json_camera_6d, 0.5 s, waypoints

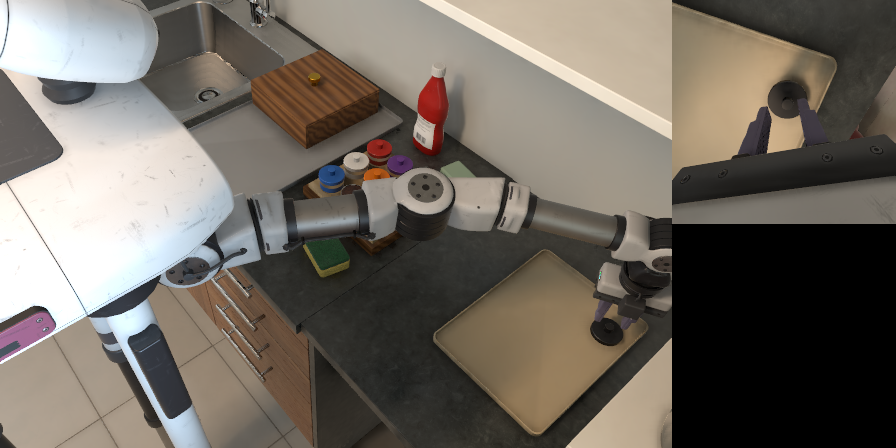R 490 166 1061, 2 60 80, 93 28 -23, 34. Base. Camera 951, 1 -67 -75
{"arm": {"position": [0.490, 0.166, 1.061], "rotation": [0.361, -0.749, 0.555, 0.932, 0.278, -0.232], "gripper": 0.034}, "base": [0.000, 0.000, 0.000]}

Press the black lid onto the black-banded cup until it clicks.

{"arm": {"position": [0.494, 0.169, 1.060], "rotation": [0.362, -0.751, 0.552, 0.932, 0.275, -0.237], "gripper": 0.034}, "base": [0.000, 0.000, 0.000]}
